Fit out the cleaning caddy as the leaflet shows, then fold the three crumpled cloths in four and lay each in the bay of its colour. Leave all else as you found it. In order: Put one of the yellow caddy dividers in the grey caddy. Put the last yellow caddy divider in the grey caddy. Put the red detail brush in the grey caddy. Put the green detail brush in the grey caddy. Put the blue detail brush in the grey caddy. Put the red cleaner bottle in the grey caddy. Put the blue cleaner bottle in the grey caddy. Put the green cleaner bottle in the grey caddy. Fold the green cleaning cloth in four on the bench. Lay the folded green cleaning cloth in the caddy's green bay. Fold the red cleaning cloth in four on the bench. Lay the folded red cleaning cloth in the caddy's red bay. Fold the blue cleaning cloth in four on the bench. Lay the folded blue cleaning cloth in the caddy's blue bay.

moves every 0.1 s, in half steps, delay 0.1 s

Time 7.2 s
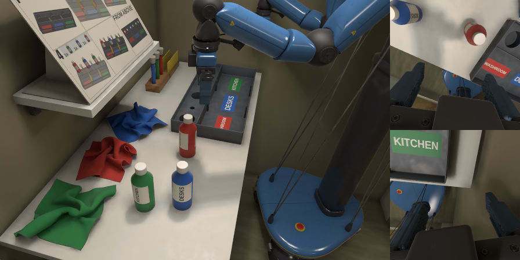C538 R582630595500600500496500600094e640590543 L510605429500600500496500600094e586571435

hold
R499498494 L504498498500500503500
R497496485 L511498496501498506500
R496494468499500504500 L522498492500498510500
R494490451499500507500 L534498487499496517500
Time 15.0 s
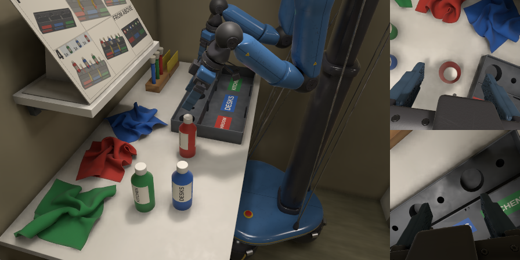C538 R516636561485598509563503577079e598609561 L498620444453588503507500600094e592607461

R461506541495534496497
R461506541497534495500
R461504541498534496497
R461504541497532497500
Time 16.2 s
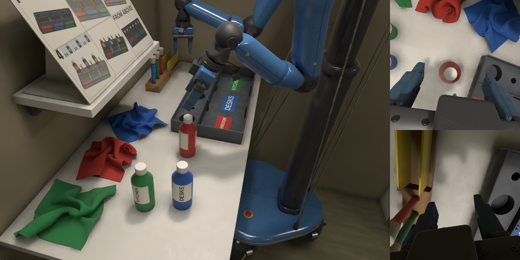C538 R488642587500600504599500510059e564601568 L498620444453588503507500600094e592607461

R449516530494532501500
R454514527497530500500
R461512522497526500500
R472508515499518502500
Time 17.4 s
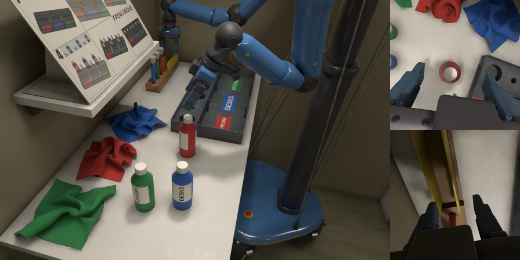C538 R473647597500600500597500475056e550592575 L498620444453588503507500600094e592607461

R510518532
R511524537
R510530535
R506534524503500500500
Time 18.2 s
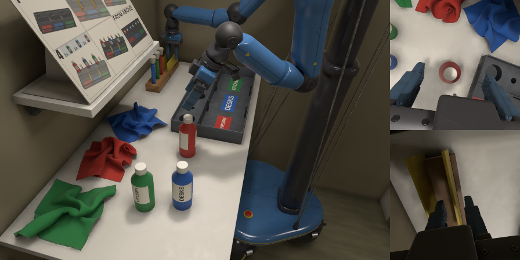C538 R475659607500600500597500475030e550591579 L498620444453588503507500600094e592607461

R500512500
R500504500
hold
hold
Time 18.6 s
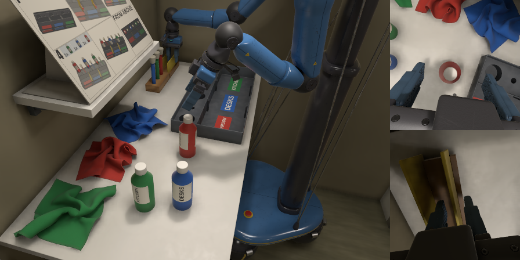C538 R475662607500600501597500475030e550591579 L498620444453588503507500600094e592607461

hold
R500500500500500500470
hold
hold
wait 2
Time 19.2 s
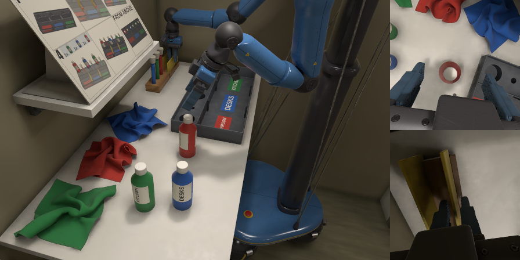C538 R475662607500600501597500475013e550591579 L498620444453588503507500600094e592607461

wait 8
R500500500500500500513
hold
hold
hold
hold
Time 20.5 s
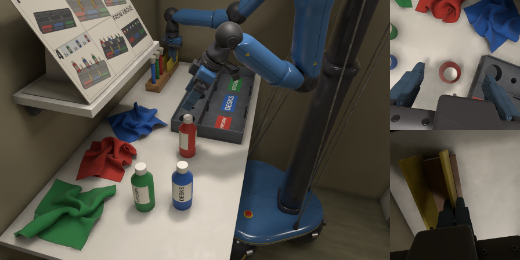C538 R475662607500600501597500475013e549591579 L498620444453588503507500600094e592607461

hold
hold
hold
R503502503
R503504505
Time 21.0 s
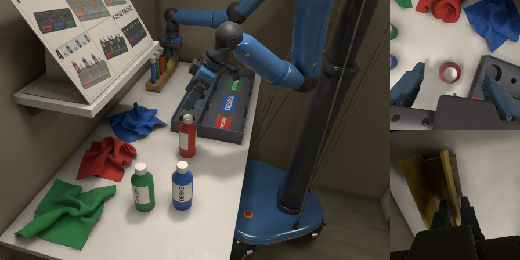C538 R475662607500600501597500475020e549591579 L498620444453588503507500600094e592607461

R502510510
R502512510
R501512506499500502500
R500510503
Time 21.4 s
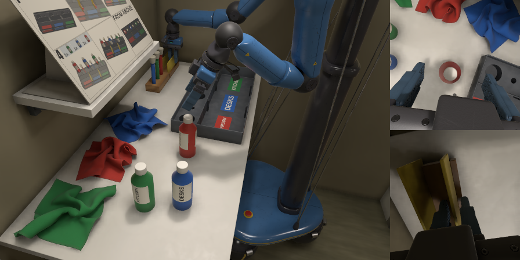C538 R476664609500600501597500475020e549591580 L498620444453588503507500600094e592607461

R500504500500500500500
hold
hold
hold
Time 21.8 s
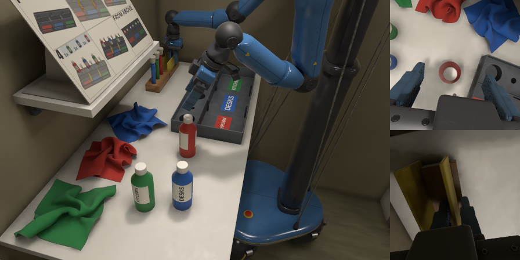C538 R476666609500600500597500475020e549590581 L498620444453588503507500600094e592607461

R500500500500500500480
hold
hold
hold
hold
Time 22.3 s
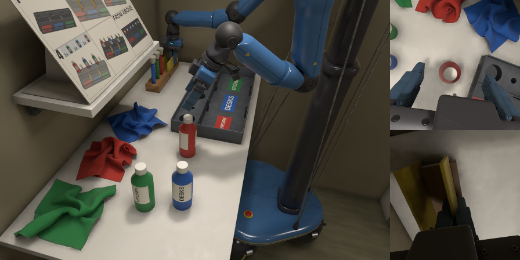C538 R476666609500600500597500475008e549590581 L498620444453588503507500600094e592607461

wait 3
R500494500
R500488500
R500478500
R501470498
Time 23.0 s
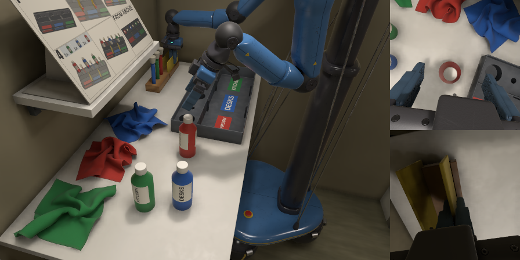C538 R476665609500600500597500475008e549591581 L498620444453588503507500600094e592607461

R505460497
R509452495
R517448488500498500500
R527448480498496499500
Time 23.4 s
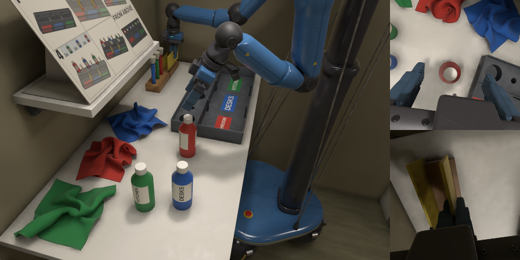C538 R477656608499600500597501475008e552593580 L498620444453588503507500600094e592607461

R540456468498492499500
R550466458500486500500
R558480449501480498500
R560490443500474497500
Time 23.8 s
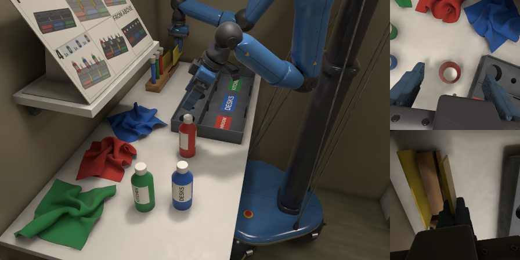C538 R485647602499600500598501481008e560598575 L498620444453588503507500600094e592607461

R563494440498472499500
R561498439498472499500
R557500438498470499500
R552500434498468499500
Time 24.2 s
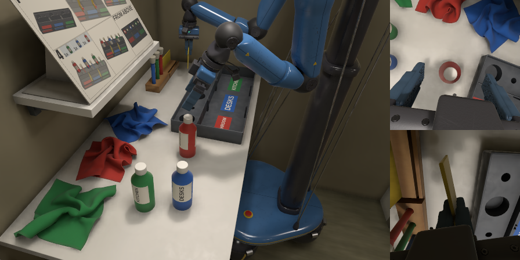C538 R498645589499600500600501501008e573605568 L498620444453588503507500600094e592607461

R545500431500468500500
R537502427500468500500
R534502424498468499500
R531502425498466499500
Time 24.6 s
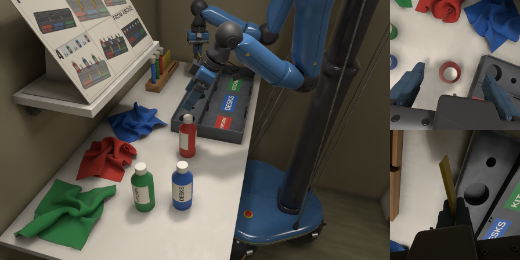C538 R508645574499600500597501525008e584608563 L498620444453588503507500600094e592607461

R531504425500466500500
R531502425500466500500
R533502426498466499500
R533502426498466499500
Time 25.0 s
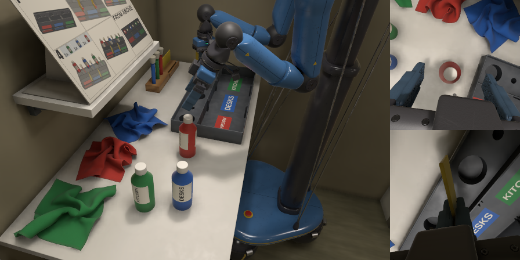C538 R515645557499600501587500549008e592609560 L498620444453588503507500600094e592607461

R531502425498466499500
R531502425498466499500
R531502425498468499500
R531502425497468500500
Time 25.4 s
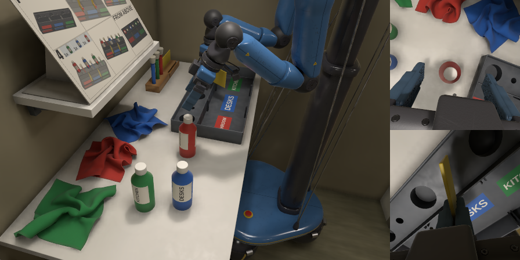C538 R522646541500600501571500570008e596609560 L498620444453588503507500600094e592607461

R531502425497466500500
R531502425500466500500
R531502425500466500500
R531502425498466499500
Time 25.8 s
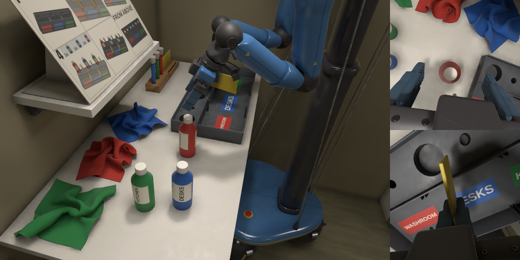C538 R529646524500600501551500586008e597609559 L498620444453588503507500600094e592607461

R528502432498470499500
R522502443498476499500
R515500460498482499500
R510500475498488499500
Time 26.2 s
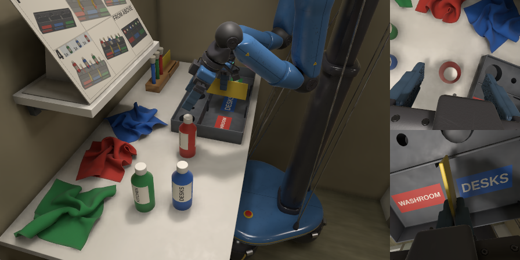C538 R535647509500600500530500595008e596609557 L498620444453588503507500600094e592607461

R505500488
hold
hold
R500504500502500504500
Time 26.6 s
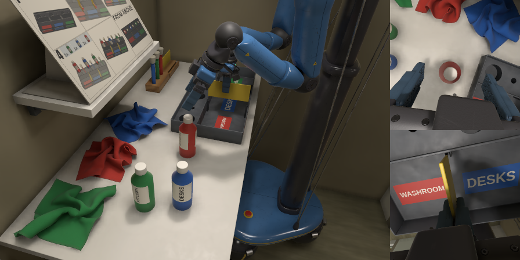C538 R536647506501600500525500597008e595609556 L498620444453588503507500600094e592607461

R500510500502500507500
R500516500501500508500
R500518500501500508500
R500516500
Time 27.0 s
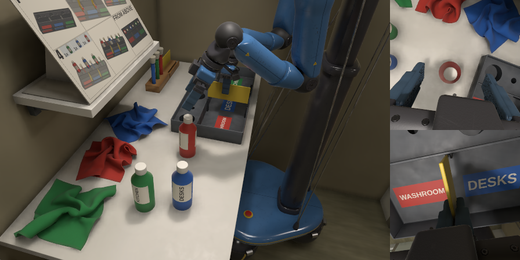C538 R536649506496600501525500597008e596609557 L498620444453588503507500600094e592607461

R500512500
R502508501
R503504500
R503504500
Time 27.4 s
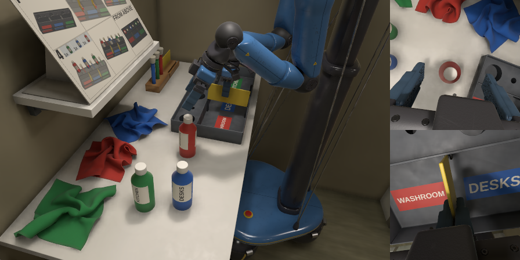C538 R536652506494600501525500597008e597609558 L498620444453588503507500600094e592607461

R503504500
R503504500500502497500
R500504500499500494500
R497506500499500494500
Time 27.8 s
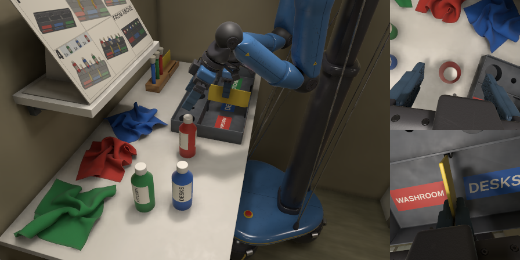C538 R537653506495600501525500597008e598609558 L498620444453588503507500600094e592607461

R497508500498500496500
R500508500498500496500
R500508500
R499506502
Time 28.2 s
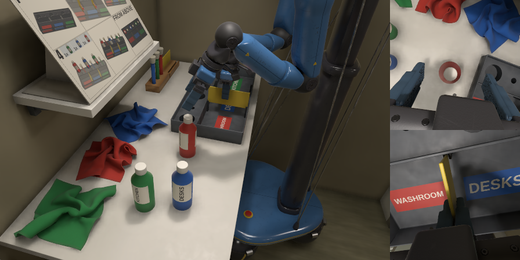C538 R536655506499600500525500597008e597609557 L498620444453588503507500600094e592607461

R499506502
R500504500
hold
hold
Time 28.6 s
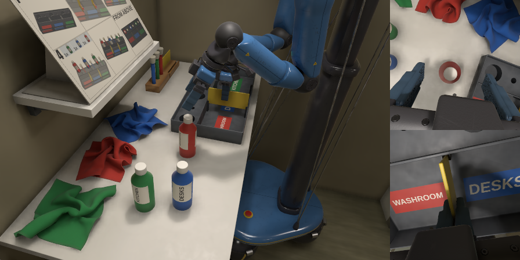C538 R536656506499600500525500597008e597609557 L498620444453588503507500600094e592607461

R500504500
R500510500
R500518500
R502522501498500499500
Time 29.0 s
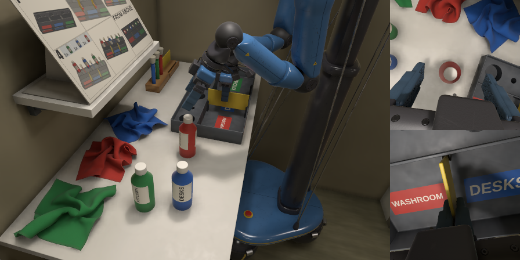C538 R536658506499600500525500597008e597609557 L498620444453588503507500600094e592607461

R502524501
R500524500
R500520500
R500516500
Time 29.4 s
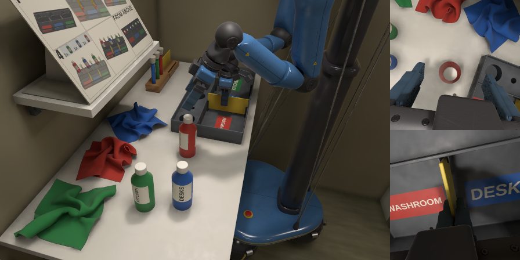C538 R536664506500600500525500597008e597609558 L498620444453588503507500600094e592607461

R501512498
R501510498
R500510500
R500510500
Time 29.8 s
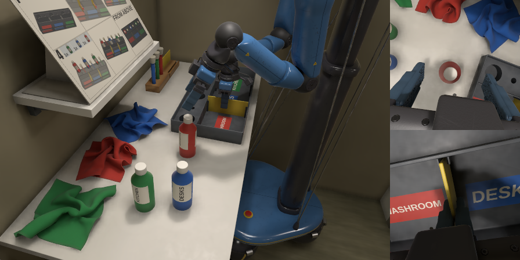C538 R536666506500600500525500597008e597609558 L498620444453588503507500600094e592607461

R499510502
R499512502501500498500
hold
hold
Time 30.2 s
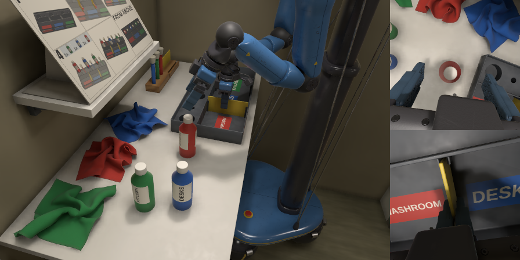C538 R536666506500600500525500597008e597609558 L498620444453588503507500600094e592607461

hold
R499510502
R499506502
R499502502
R499500502
R500496500
R500494500
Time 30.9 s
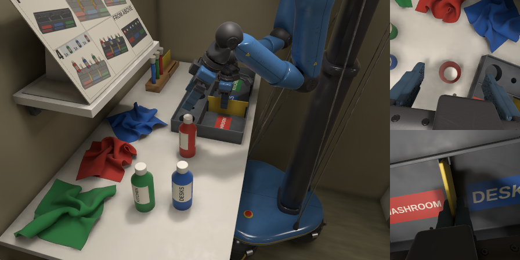C538 R536666506500600500525500597008e597609558 L498620444453588503507500600094e592607461

R500494500
hold
hold
hold
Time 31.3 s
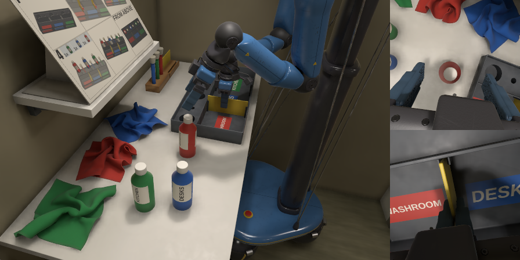C538 R536666506500600500525500597008e597609557 L498620444453588503507500600094e592607461

R500502500
R500504500
R500508500
R500510500
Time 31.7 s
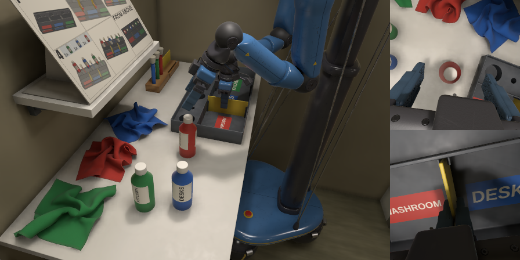C538 R536666506500600500525500597008e597609557 L498620444453588503507500600094e592607461

R502512501
R502518501
R502522501
R502526501
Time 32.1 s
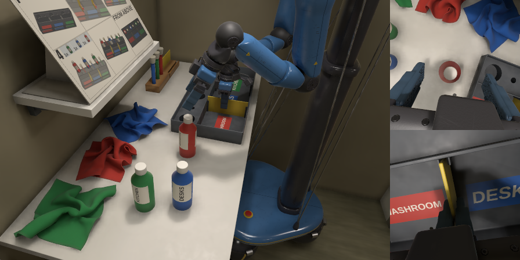C538 R536666506500600500525500597008e597609557 L498620444453588503507500600094e592607461

R502530501
R502530501
R502528501
hold
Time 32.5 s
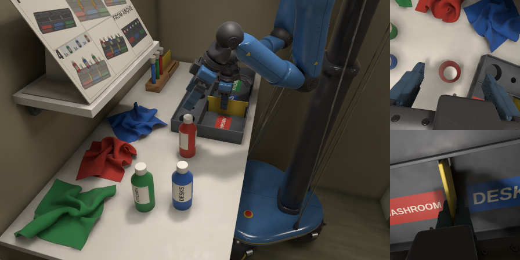C538 R536667506500600500525500597008e597609557 L498620444453588503507500600094e592607461

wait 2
R502520501
R502518501
R502512501
R502506501
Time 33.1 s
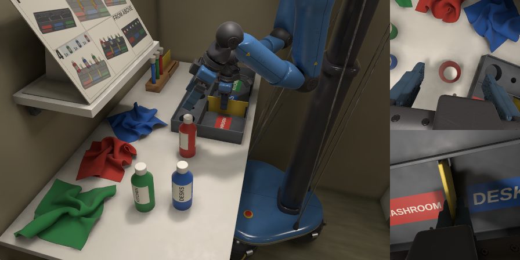C538 R536668506500600500525500597008e597609557 L498620444453588503507500600094e592607461

R502502501
R502496501
R502494501
R500492500 L502500501
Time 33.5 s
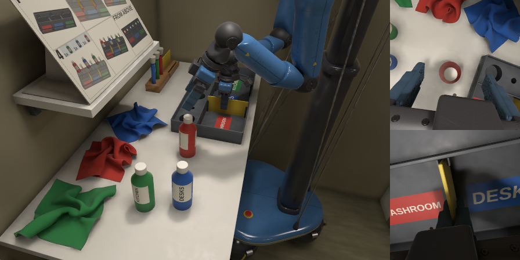C538 R536667506500600500525500597008e597609558 L498620444453588503507500600094e592607461

hold
hold
hold
R500502500
R500506500
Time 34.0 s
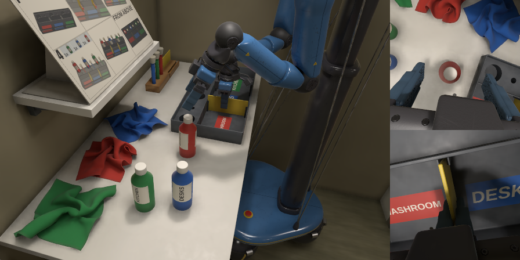C538 R536666506500600500525500597008e597609558 L498620444453588503507500600094e592607461

R500508500
R500506500
hold
hold
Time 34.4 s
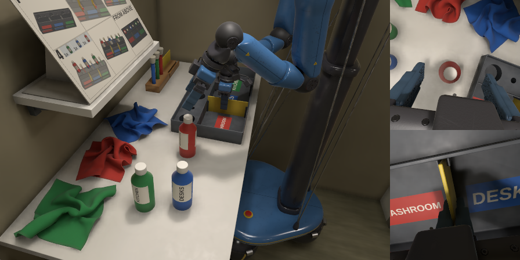C538 R536668506500600500525500597008e597609558 L498620444453588503507500600094e592607461

R500502500498500499522
hold
hold
hold
R500500500
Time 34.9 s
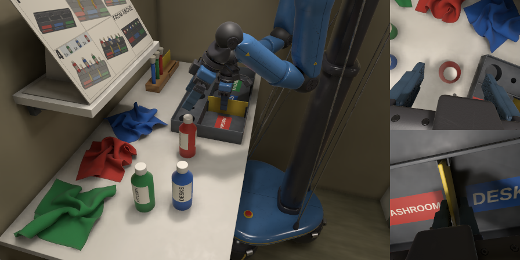C538 R536668506500600500525500597024e597609558 L498620444453588503507500600094e592607461

hold
hold
hold
R500492500
R500482500
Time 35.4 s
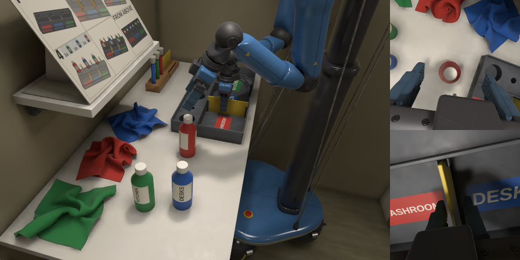C538 R536668506501600500525500597030e597609558 L498620444453588503507500600094e592607461

R500468500
R500456500
R496448505502502501500
R491446514502506501500
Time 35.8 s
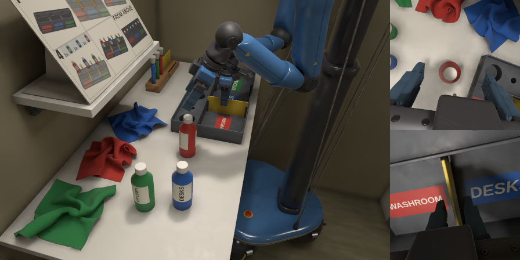C538 R536660506500600499525500597030e597609558 L498620444453588503507500600094e592607461

R480452527500514500500
R470462540500522500500
R461470553501528498500
R456476562501532498500
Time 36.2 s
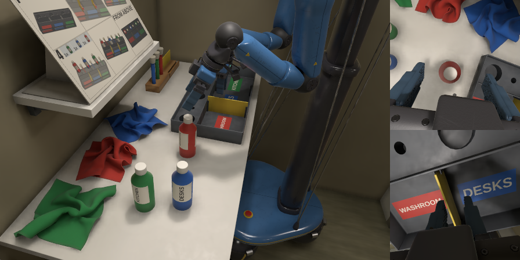C538 R531650513500600500538501593030e596609557 L498620444453588503507500600094e592607461

R454482568500534500500
R455486569500534500500
R458490569502534501500
R460494570502536501500
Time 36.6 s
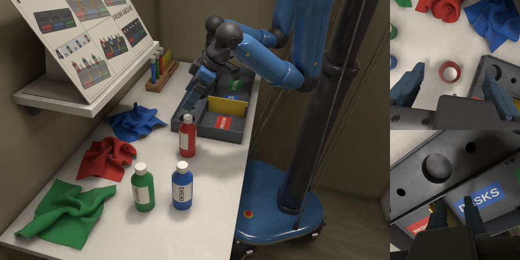C538 R521646528500600499560501580030e593609557 L498620444453588503507500600094e592607461

R461496572502536501500
R461498572502534501500
R462498570503534500500
R462498570501536498500
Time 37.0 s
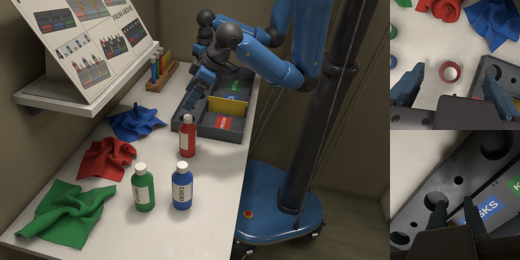C538 R513645544500600499579501561030e589608558 L498620444453588503507500600094e592607461

R462498570500534500500
R464498572502534501500
R463498573502534501500
R461498572502534501500
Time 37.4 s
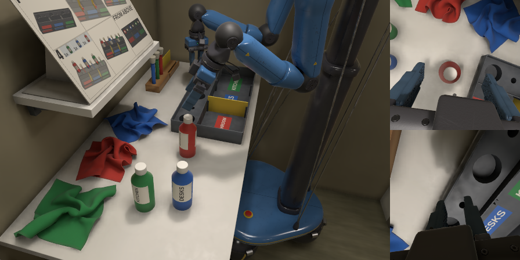C538 R505645559500600500593500538030e582607560 L498620444453588503507500600094e592607461

R462498570502536501500
R462498570500536500500
R460500570500534500500
R455500569502532501500
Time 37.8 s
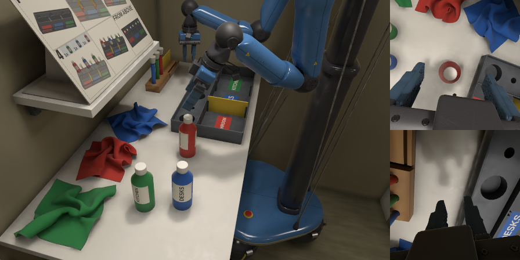C538 R496645575500600499599500512030e574605564 L498620444453588503507500600094e592607461

R449502567502532501500
R448504563501532498500
R450504557500528500500
R455502548502524501500
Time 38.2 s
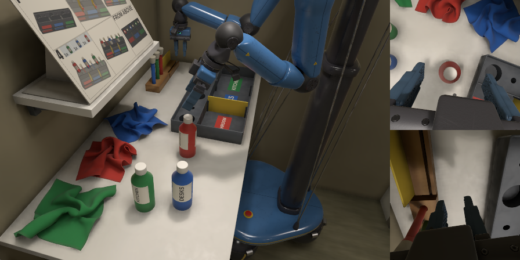C538 R485646590501600499599499487030e563600570 L498620444453588503507500600094e592607461

R468502533502518501500
R481500520502512501500
R492500509
hold
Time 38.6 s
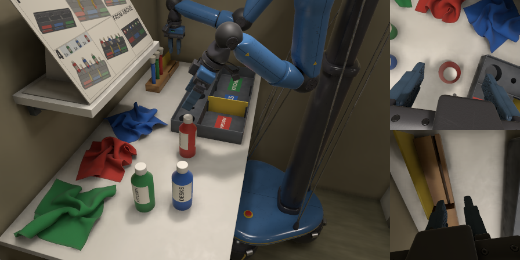C538 R479646597500600500597500475030e555596574 L498620444453588503507500600094e592607461

R500500500
hold
R499500502
R494502508
R486504514
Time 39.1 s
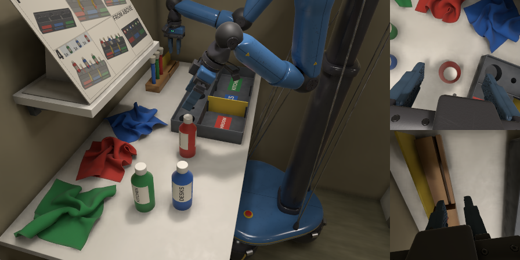C538 R479646597500600500597500475030e555596574 L498620444453588503507500600094e592607461

R474506525
R464510537
R459516544
R456522544500500500497
